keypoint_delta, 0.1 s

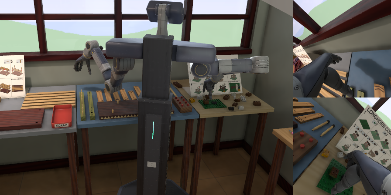R 432 725 1782, -1 100 1, -20 -1 98, 71, tips 15 -12 123, 15 105 124, 6 43 78, -10 41 66, -22 40 60. L -424 637 1937, 0 100 0, 78 0 -63, 96, tips 15 12 123, 21 -106 124, 4 -106 125, -13 -107 122, -28 -104 102. Base. Camera 804, 1 39 92, 100 -3 0

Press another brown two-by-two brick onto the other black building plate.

R500500502502501495500501503t500501501i500499500m500501496r500500500l500500499 L500500500 B500500500
